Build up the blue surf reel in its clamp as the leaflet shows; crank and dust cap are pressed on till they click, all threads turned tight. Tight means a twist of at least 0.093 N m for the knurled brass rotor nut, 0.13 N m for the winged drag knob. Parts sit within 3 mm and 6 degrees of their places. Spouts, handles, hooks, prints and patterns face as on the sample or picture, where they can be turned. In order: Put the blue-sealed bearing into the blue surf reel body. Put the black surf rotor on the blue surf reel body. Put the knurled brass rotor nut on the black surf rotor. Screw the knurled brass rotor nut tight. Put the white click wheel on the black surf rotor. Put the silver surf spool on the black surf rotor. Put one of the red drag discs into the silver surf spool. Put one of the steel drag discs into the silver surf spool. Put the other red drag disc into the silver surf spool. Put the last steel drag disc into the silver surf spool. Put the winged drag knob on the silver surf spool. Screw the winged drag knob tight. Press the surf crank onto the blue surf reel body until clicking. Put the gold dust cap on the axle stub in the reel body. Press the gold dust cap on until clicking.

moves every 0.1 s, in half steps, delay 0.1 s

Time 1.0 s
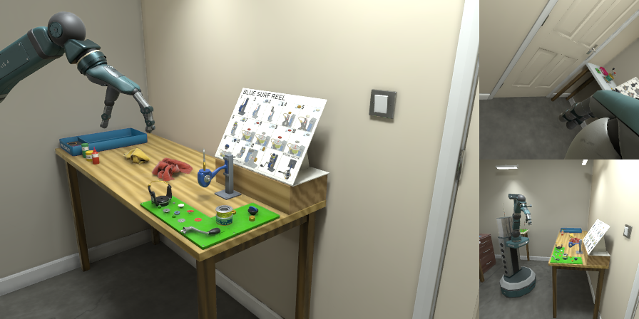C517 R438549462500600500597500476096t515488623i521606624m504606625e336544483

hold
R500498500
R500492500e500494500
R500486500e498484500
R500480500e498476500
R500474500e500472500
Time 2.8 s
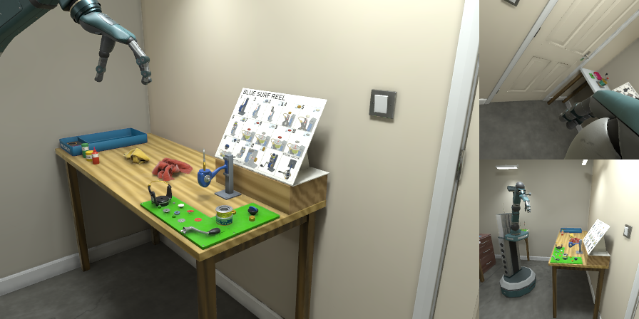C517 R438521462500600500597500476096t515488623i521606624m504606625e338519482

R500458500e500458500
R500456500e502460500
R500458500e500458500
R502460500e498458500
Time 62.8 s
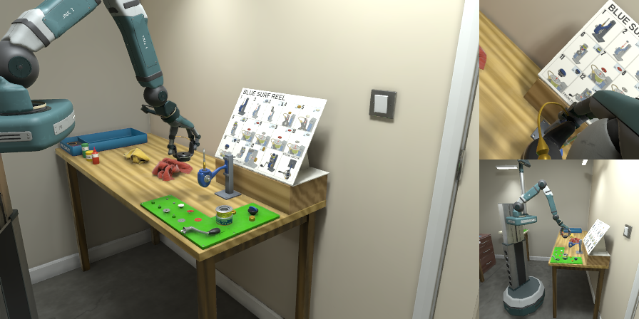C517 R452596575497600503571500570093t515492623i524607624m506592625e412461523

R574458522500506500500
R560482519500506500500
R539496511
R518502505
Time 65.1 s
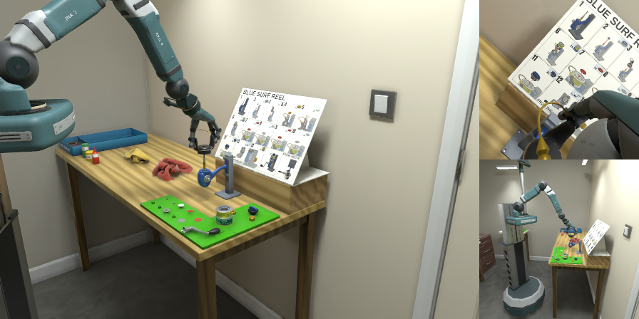C517 R470592580498600504576499565093t514492623i524607624m506592625e418465523

R498512499t500523503i500489503m500491499
R499504497
hold
hold
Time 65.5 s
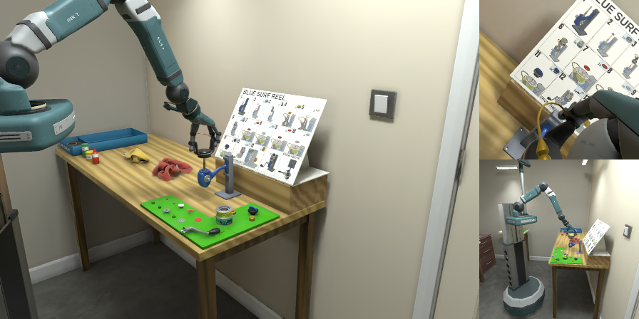C517 R470594580498600504576499565093t514492623i525607624m506592625e419467524

R500504500
R500510500
R500516500
R500518500t502523504m500491500
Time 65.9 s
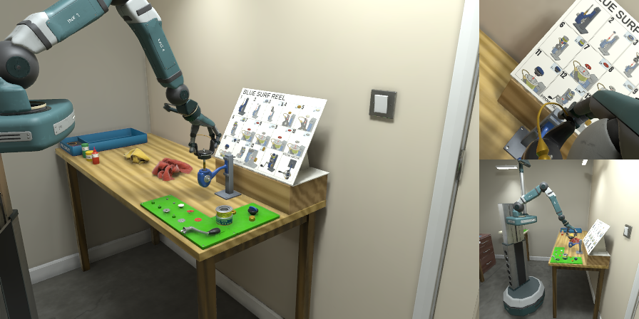C517 R470596580498600504576499565093t514492623i525607624m506592625e419468525

R500518500
R500518500
R500518500
R500522500
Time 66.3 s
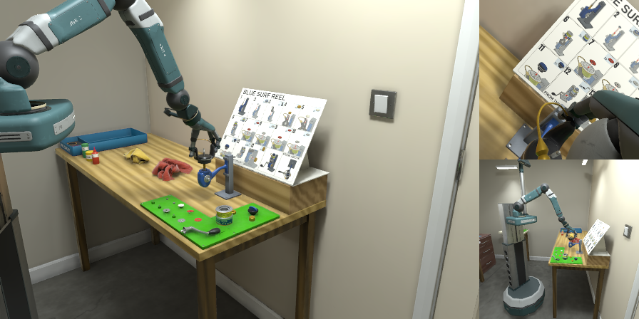C517 R470600580498600504576499565094t514490623i525607624m506592626e421471526

R500524500
R500526500
R500524500
R500518500t503525503i498489503
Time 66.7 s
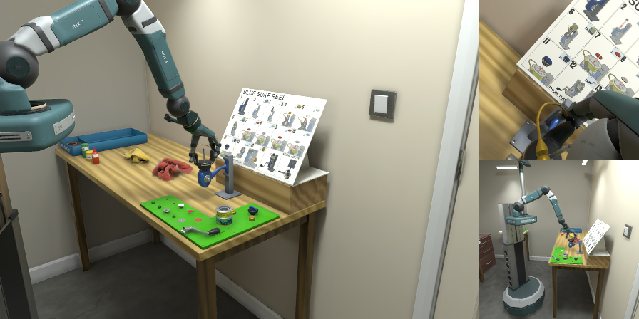C517 R470606580498600504576499565095t514490623i525607624m506592626e422475528

R500508500
hold
R500500500
hold
Rt501517503i499492502m500494499
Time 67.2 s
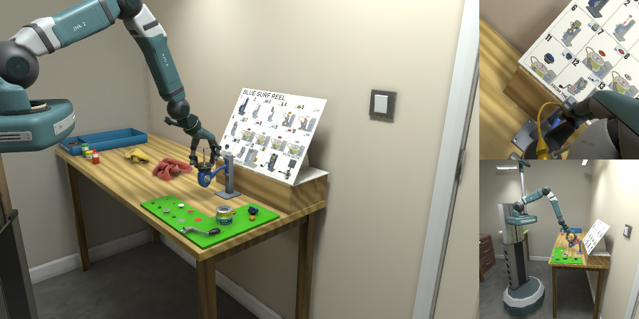C517 R470607580498600504576499565092t516492623i524607624m506591626e423477528

Rt500506501i500497501m500498500
Rt500499500i500501500m500501500
Rt500497500i500502499m500503500
Rt500495499m500505500
Rt500496499i500499500m500515499
Rt501500500m500512499
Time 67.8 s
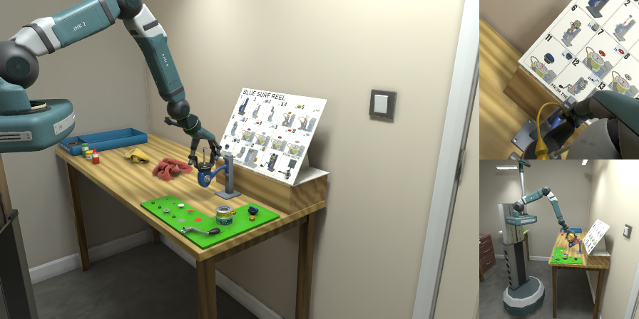C517 R470607580498600504576499565096t515485622i524608624m506596626e423477528

Rt500502501i500499501
Rt500504501
Rt500505502
Rt500505501
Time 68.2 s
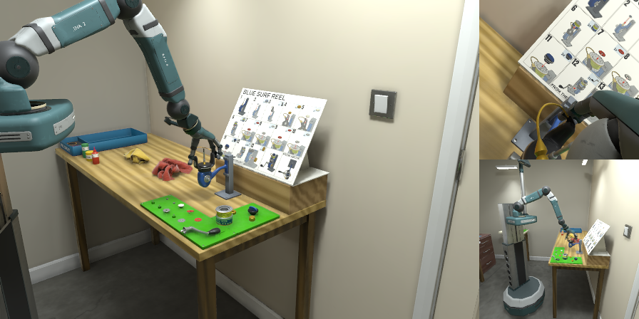C517 R470607580498600504576499565096t515485622i524606624m506606625e423477528

Rt500504501
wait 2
Rt501503500
hold
Rt501503500
Rt500504501
hold
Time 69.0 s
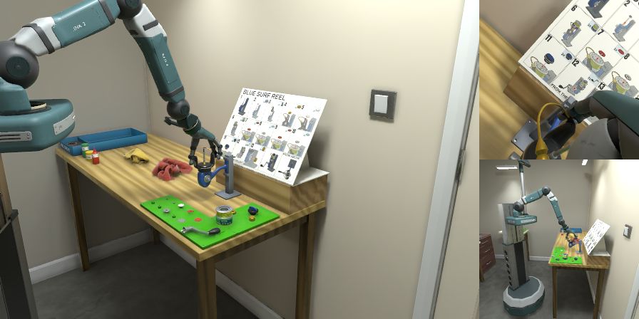C517 R470607580498600504576499565096t516492623i524606624m506606625e423477528

Rt500502501
hold
hold
hold
hold
Rt500502500
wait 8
Rt499502501
hold
hold
hold
Rt500502500
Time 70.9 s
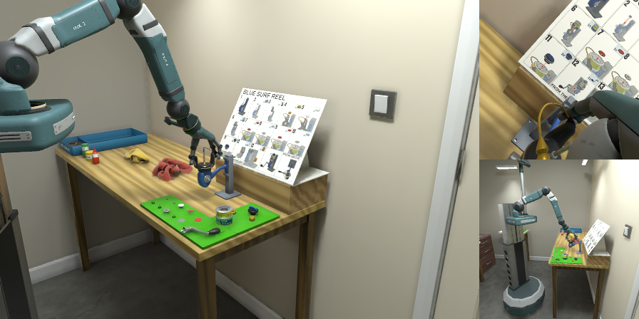C517 R470607580498600504576499565096t515491623i524606624m506606625e423477528

hold
hold
Rt500501500
hold
Rt501500500
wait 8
R501492498
R499482497
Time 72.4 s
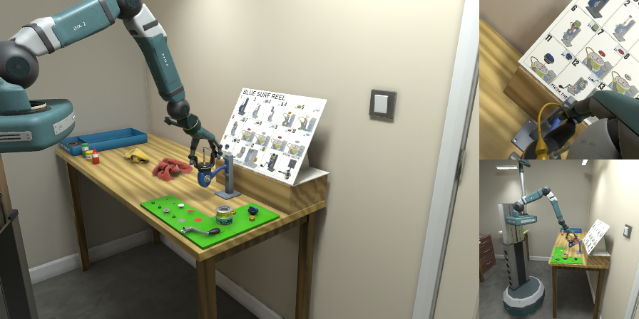C517 R470607580498600504576499565096t516491623i524606624m506606625e423477528

R497474496t500499500
R496470498t499497500
R498458499t499496500
R501448498
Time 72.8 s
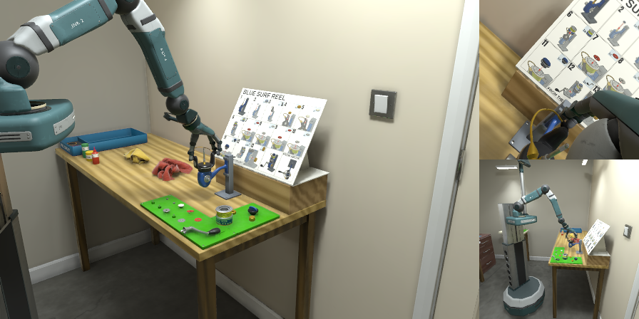C517 R470602580498600504576499565096t516491623i524606624m506606625e421473527

R501442494
R500444482498500499500
R501464462496500498500
R503486445495500497500
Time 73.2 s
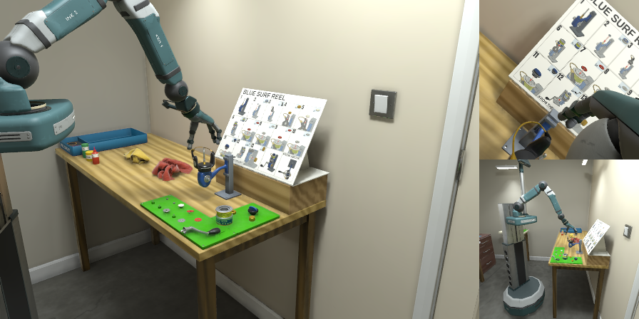C517 R470591578498600504576499565096t515488623i524606624m506606625e418464522

R502498452495500497500
R503498468
R501500485
hold
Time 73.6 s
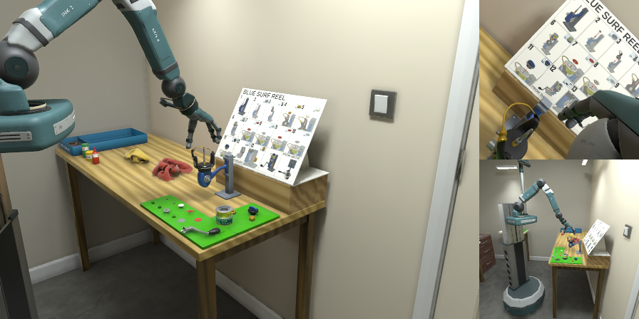C517 R470589569500600501576499565096t515488623i524606624m506606625e417460518

hold
hold
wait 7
R501502498
R502512496497500501500
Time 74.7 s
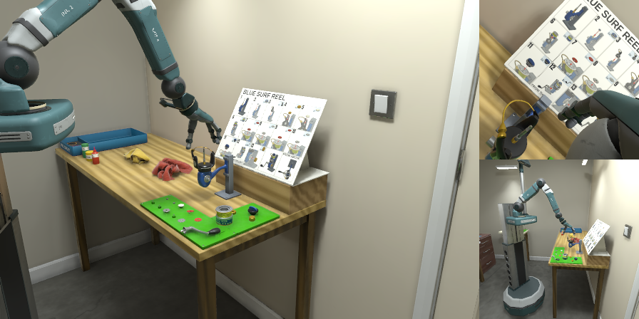C517 R470589569500600500576500565096t515488623i524606624m506606625e417460518

R502524496
R501540498
R500552500
R499558502
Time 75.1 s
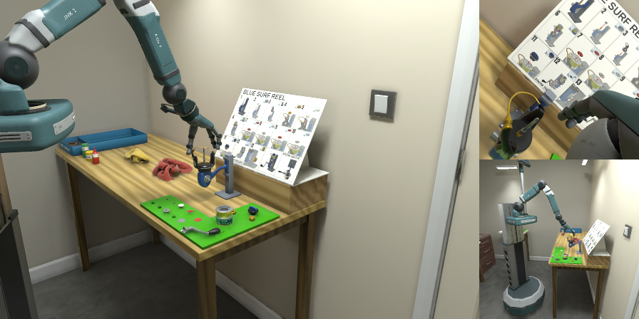C517 R470594568499600499576501565096t515488623i524606624m506606625e420464519

R498552504500498500500
R496534512
R494514521501496498500
R490502524501494498500
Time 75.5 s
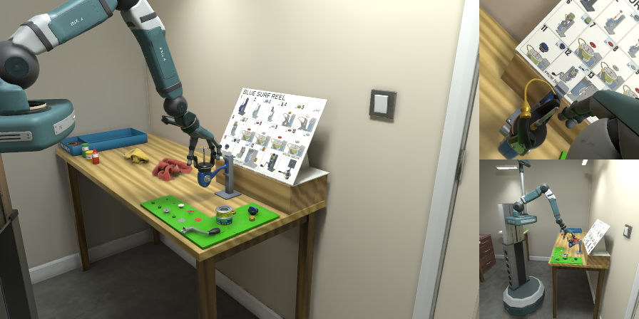C517 R470605570499600499575501566096t515488623i524606624m506606625e423471523

R489498526500494500500
R486498524500496500500
R483500520500494500500
R478500516500494500500
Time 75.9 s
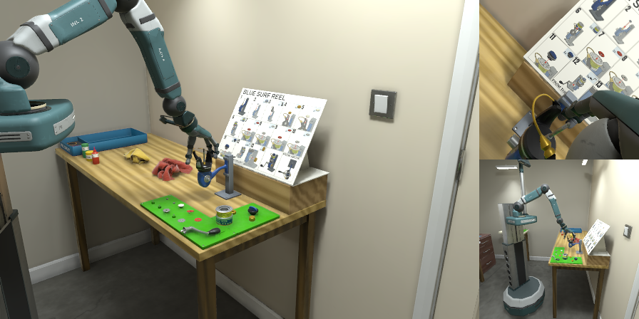C517 R467605575500600499572501569096t515488623i524606624m506606625e422472526

R476500512500496500500
R473500509500496500500
R475500505500496500500
R477498502500496500500
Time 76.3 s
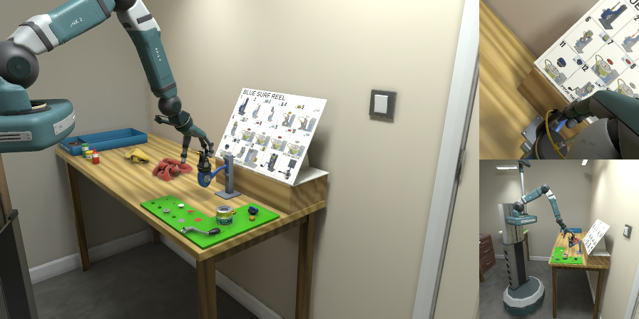C517 R462605577500600499569501572096t515488623i524606624m506606625e420472528

R479500498
R484500496500498500500
R487500495
R488500496
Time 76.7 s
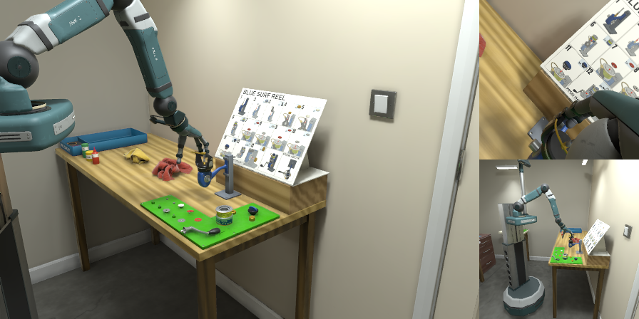C517 R458605577500600499568500573096t515488623i524606624m506606625e418471528

R491500495
R495500497
R495500497
R495498497
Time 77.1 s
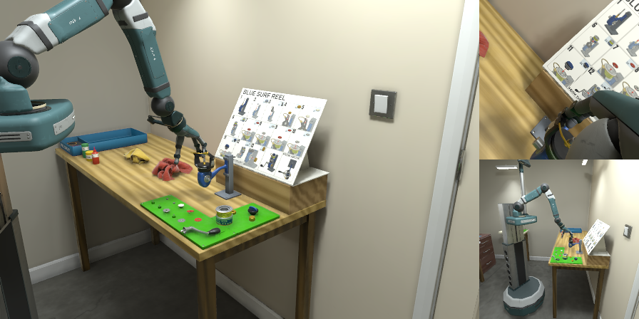C517 R457605576500600500568500574096t515488623i524606624m506606625e418470528

R499496497
R506484501
R512468504
R508446502
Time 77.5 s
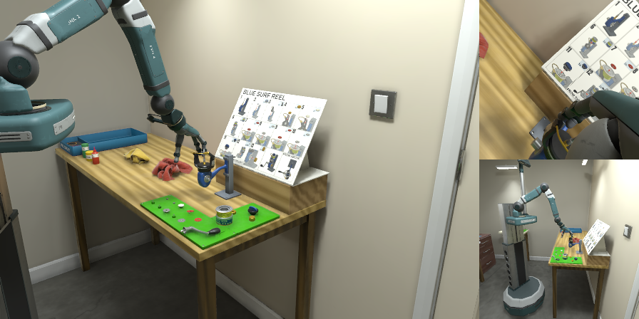C517 R457602576500600500568500574096t515488623i524606624m506606625e417469528

R503432499
R501442498
R500462500
R502482501
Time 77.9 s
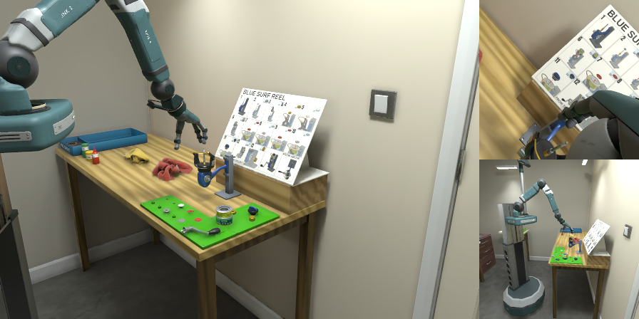C517 R458590576500600500568500573096t515488623i524606624m506606625e413461523

hold
R500498500
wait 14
Ri499500500m500498500
Ri497500500m499479499
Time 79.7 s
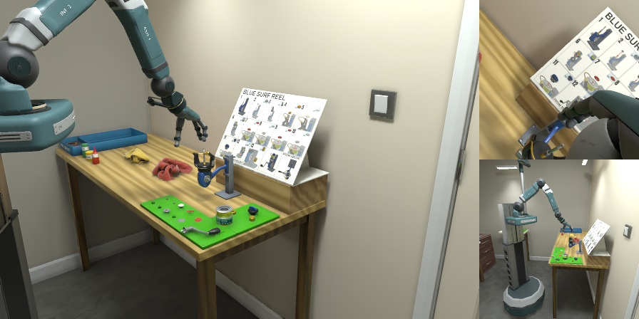C517 R458589576500600499568501573096t515488623i524606624m506606625e412459522

Ri494500500m498456486
Ri493500500m500445463
Rm501458456
Rm502481467
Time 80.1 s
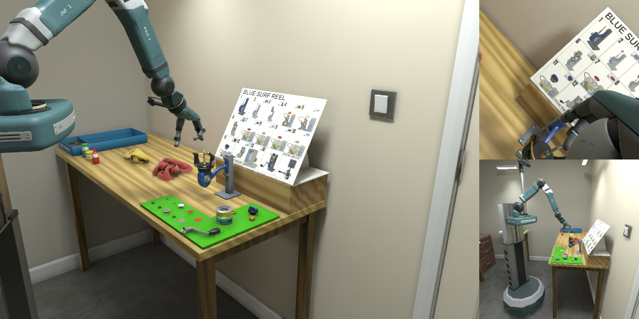C517 R458589576500600499568501573077t515488623i517606624m505554601e412459522

hold
Rm500498493
Rm500500495
hold
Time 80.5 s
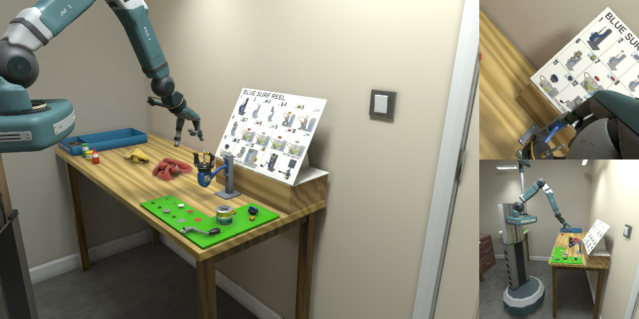C517 R458589576500600499568501573071t515488623i516604624m506543577e412459522

hold
R510498494500504500500t500504501i499497501
R522496487502506501500t500516501i499487501
R542498474502512501500t500517499
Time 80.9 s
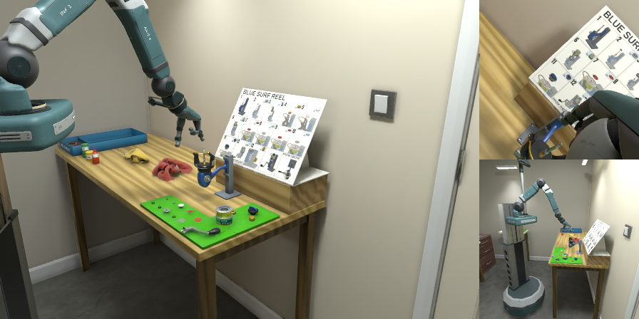C517 R459589575500600500569501572068t515490623i515602625m506544574e412459521

R560504461500514500500t500514496i500489497
R573520454500516500500t500511490i500490489
R575540450500518500500t501511484i501488482
R567562451500516500500t501510486i501490485
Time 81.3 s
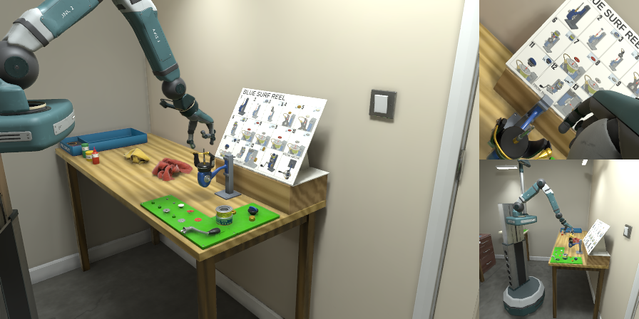C517 R472591568499600500577500564039t515510618i515584619m506544574e418461518

R556576457501512498500t501510491i501491492
R547584461501510498500t499502498i499500501
R540590464500510500500t500504500i500496500
R540590466500510500500t500503499i501496498
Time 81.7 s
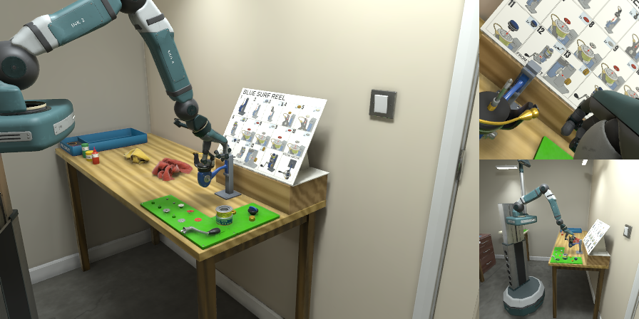C517 R483608559500600500582500557026t516519607i516576609m506544574e429473518

R540590466501510498500t501508498i502491496m500500497
R538590465501510498500t500499499i500498499m500499500
R538590465501508498500t500502499i500496499m500500499
R534582468500508500500t500497501i500501501m500500502
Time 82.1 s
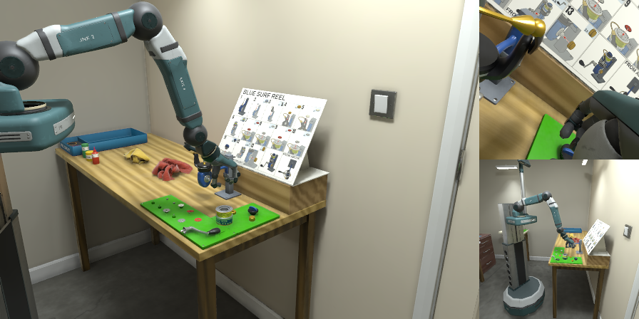C517 R491627553499600500586500551019t517523606i517569606m506543573e439491518

R530572472500506500500t500502500i500497500m500500499
R522552480501506498500t500499501i499503501m500500501
R514532487m500500501
R506514492
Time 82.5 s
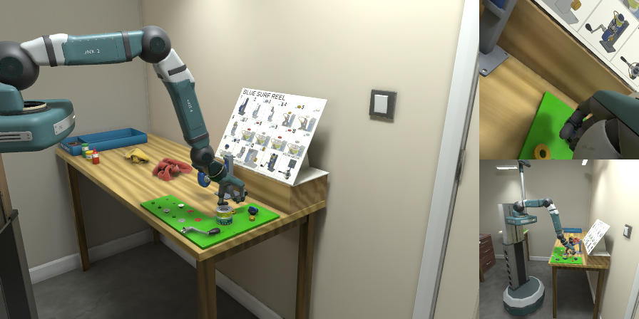C517 R496641548500600500589500547018t516523606i517569607m506543573e444506516

hold
hold
hold
R500508504
R501518507500498500500
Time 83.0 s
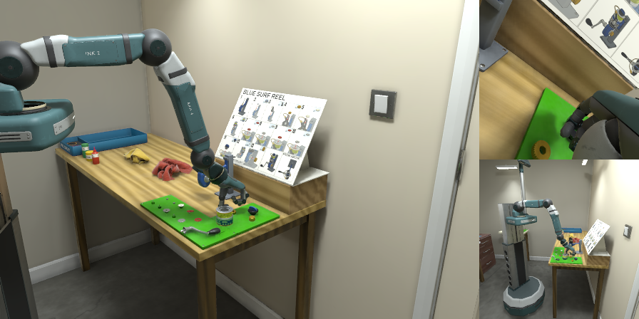C517 R497642547500600500589500546020t516522606i517571607m506543574e444507515

R500524509
R501526507500498500500
R500524504
R499518502
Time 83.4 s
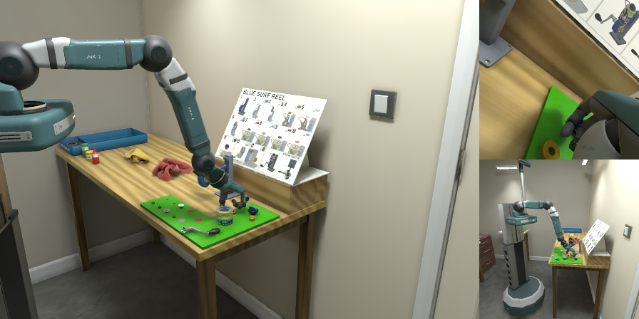C517 R497647549500600500588500547020t516522606i517571607m506543574e444512516

R500510500
hold
hold
Rt501505500i501496501
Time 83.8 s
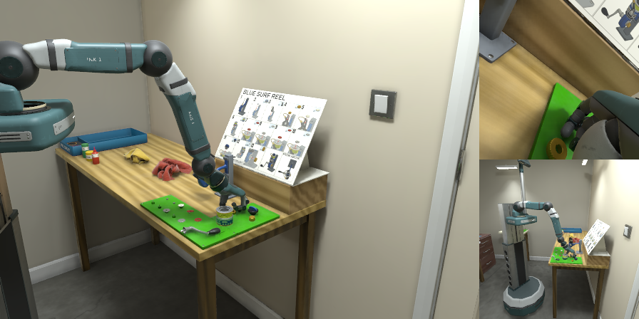C517 R497649549500600500588500547020t516522606i517571607m506543574e444515516

hold
Ri501496501
Ri500495500
Rt500501500i500495500
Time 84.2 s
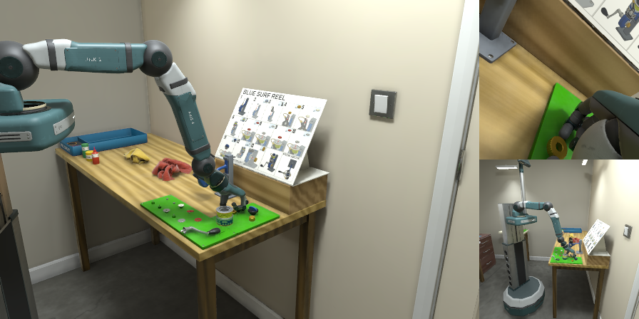C517 R497649549500600500588500547014t517527606i518567608m506543574e444515516

Rt500502500i500495500
Rt500498500i500499500
Rt500501499i500499499m500500498
Rt500502499i500498499m500500497
Rt500504499i500497499m500500497
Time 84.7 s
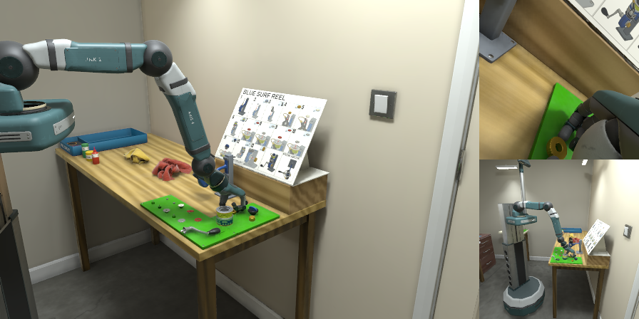C517 R497649549500600500588500547012t517526606i518564607m506543574e444515516

R500500500m500500497
Ri500496499m500500497
Rm500500497
Rm500500497
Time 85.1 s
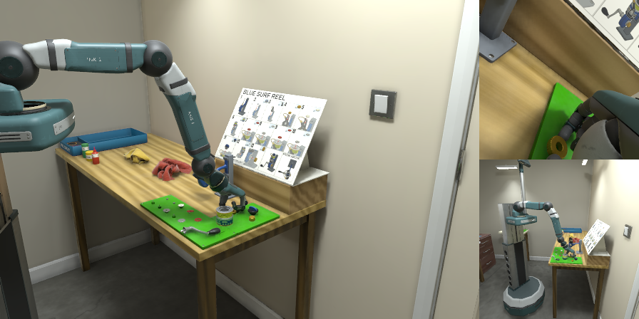C517 R497649549500600500588500547010t517529606i518564607m506544569e444515516

R500494500t500501499i500497499m500500497
R500488500i500497500
R500482500m500501500
R500474500m500500501
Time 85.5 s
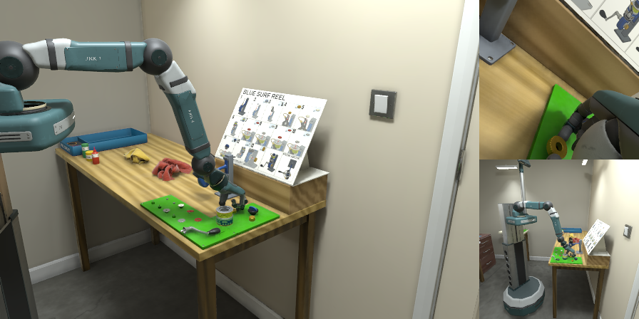C517 R497647549500600500588500547010t517529606i518564608m506544566e444514516

R497458505
R495442511500498500500
R488424519499494502500
R482412527499492502500
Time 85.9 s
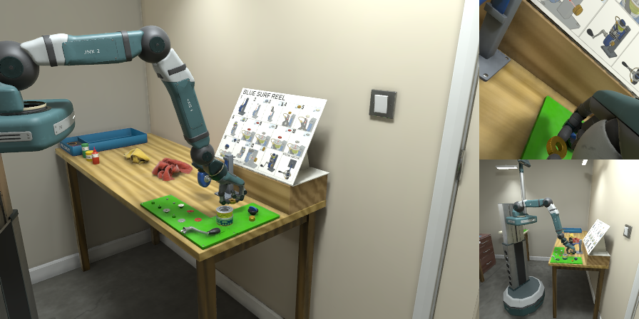C517 R496637550500600500587500548010t517529606i517564608m506544567e443505516

R479406532500492500500
R478404534500492500500
R477406531499492502500i501496498
R477406533499492502500
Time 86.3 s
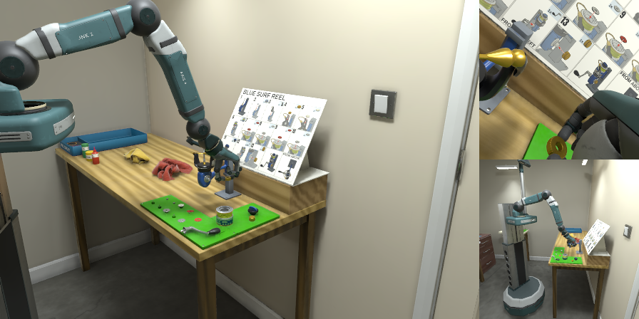C517 R492618557500600500584500553010t517529606i517564608m506544567e438488518

R471410539500492500500m500500499
R463416546500490500500t501502500i501495498
R452432554500486500500t500501500i500496498m500501498
R442448560499484502500t500502499
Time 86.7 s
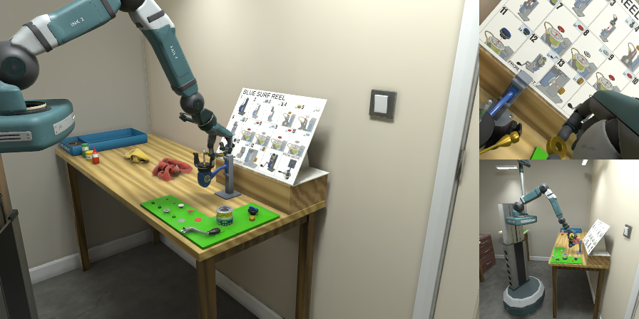C517 R485599565500600500580500559010t518529607i518564608m506544566e429473518

R440470561499484502500t500501499i501497499
R442486556500486500500m500500501
R456496543500488500500m500499502
R470500528
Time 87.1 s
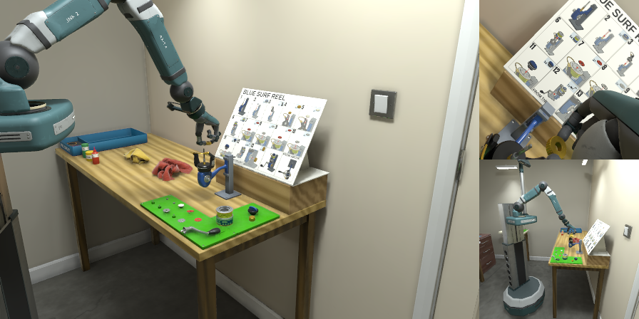C517 R473593577500600500573500568011t518529607i518564608m506544566e420467522

R484500514502498501500
hold
hold
hold
R501504498
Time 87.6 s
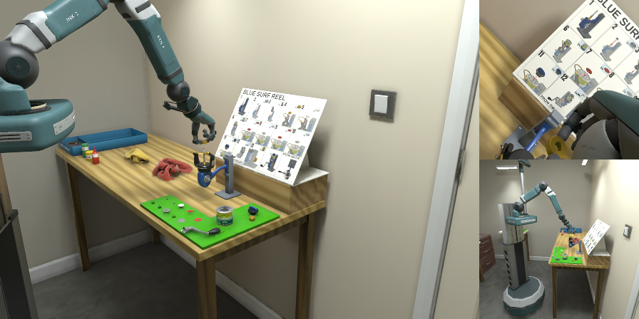C517 R471593580500600500572500570010t518529607i518564608m506544567e419466524

R501510498
R501514498
R499516497
R501516498
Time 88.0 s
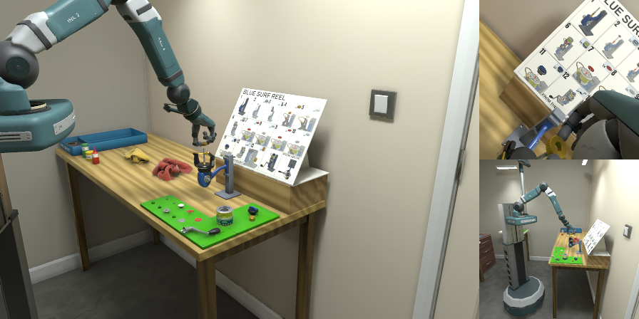C517 R471596579500600500572500569010t518529607i518564608m506544567e419468524

R500514500500498500500
R500516500
R500516500500500500500
R501512498
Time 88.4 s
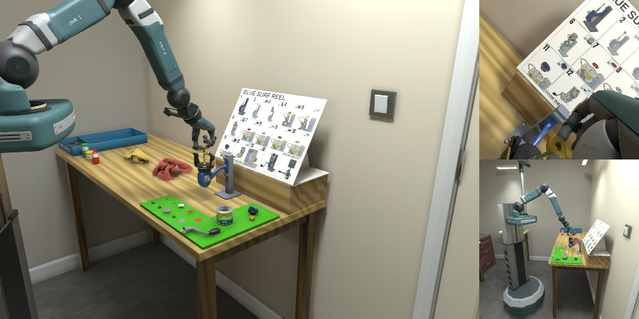C517 R471599579500600500572500570010t518529607i518564608m506544567e420470525

R501510498
hold
hold
hold
